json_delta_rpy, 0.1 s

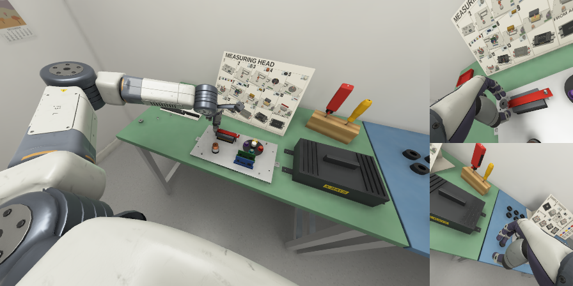R 395 -456 188, 0 0 -100, 98 -21 0, 28, tips 15 26 125, 24 68 125, 7 68 125, -10 40 66, -21 40 59. L 559 210 75, 0 -1 -100, -97 -24 0, 32, tips 15 -23 125, 24 -71 125, 6 -70 125, -10 -40 66, -21 -39 59. Base. Head 23 49. Camera 121 31 505, 60 26 -76, 39 -92 0

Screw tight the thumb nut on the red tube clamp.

{"left": {"position": {"x": -0.4, "y": 0.0, "z": -0.8}, "rotation": {"roll": 0.1, "pitch": 0.1, "yaw": 11.9}}}
